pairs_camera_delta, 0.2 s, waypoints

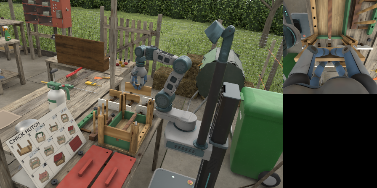R -23 -52 1508, -9 88 46, -44 -45 78, 15, tips 0 -16 156, 16 0 156, 0 18 156, -18 0 156. Base. Camera 950, 8 -89 -45

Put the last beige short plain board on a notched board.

position x=-3 y=+18 z=+6 rotation rx=-0.8 ry=-0.2 rz=-0.9 grip=-15 thumb thumb_x=+0 thumb_y=+23 thumb_z=-14 index index_x=-34 index_y=+0 index_z=-25 middle middle_x=+0 middle_y=-35 middle_z=-25 ring ring_x=+35 ring_y=+0 ring_z=-25 | base forward=+0 left=+0 turn_left=+0.0
